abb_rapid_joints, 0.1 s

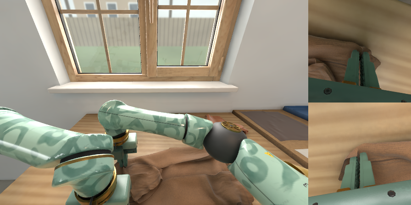R joints 110 -8 -82 75 127 -121 -61, 524 112 796, 0 0 -100, 10 -100 0, 4. L joints 128 34 -99 138 -110 96 -104, 390 107 797, 0 0 -100, -7 100 0, 5. Torso joints 103. Base. Head 0 26. Camera 278 -1 1161, 90 0 -43, 0 -100 0
T_ROB_R: MoveAbsJ [110.1,-8.4,-82.0,75.1,126.6,-120.6,-61.2], vmax, fine, tool0;
T_ROB_R: g_MoveTo 3.9;
T_ROB_L: MoveAbsJ [128.2,34.0,-98.8,137.7,-110.2,96.5,-103.6], vmax, fine, tool0;
T_ROB_L: g_MoveTo 4.7;
Set_torso [102.8];
Set_base [0.0,0.0,0.0];
Set_head [-0.1,25.8];

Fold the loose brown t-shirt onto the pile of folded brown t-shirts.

T_ROB_R: MoveAbsJ [109.8,-8.5,-82.1,74.7,126.4,-120.5,-61.6], vmax, fine, tool0;
T_ROB_R: g_MoveTo 2.5;
T_ROB_L: MoveAbsJ [128.1,34.1,-99.1,137.7,-110.5,96.4,-103.6], vmax, fine, tool0;
T_ROB_L: g_MoveTo 2.7;
